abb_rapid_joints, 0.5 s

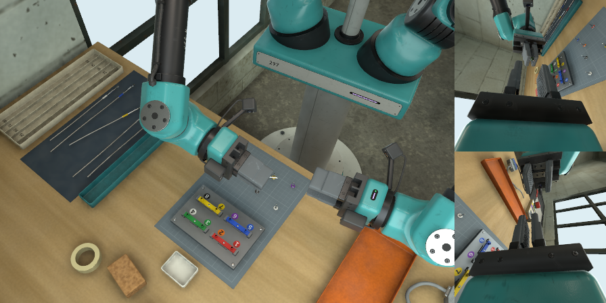R joints -8 47 84 74 61 -26, 665 29 1025, 8 98 -18, 17 16 97, 8. L joints 6 42 88 72 79 -28, 635 122 1038, 4 -100 -1, -20 0 -98, 30. Camera 1000 149 1630, -49 -27 -83, -49 87 0
T_ROB_R: MoveAbsJ [-7.9,46.9,83.9,73.6,61.3,-25.7], vmax, fine, tool0;
T_ROB_R: g_MoveTo 8.4;
T_ROB_L: MoveAbsJ [5.8,42.0,87.6,72.0,79.3,-27.6], vmax, fine, tool0;
T_ROB_L: g_MoveTo 29.8;

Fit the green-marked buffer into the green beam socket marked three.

T_ROB_R: MoveAbsJ [-11.5,44.3,83.9,54.9,44.9,-16.0], vmax, fine, tool0;
T_ROB_R: g_MoveTo 0.0;
T_ROB_L: MoveAbsJ [11.4,41.3,84.5,68.3,84.8,-25.5], vmax, fine, tool0;
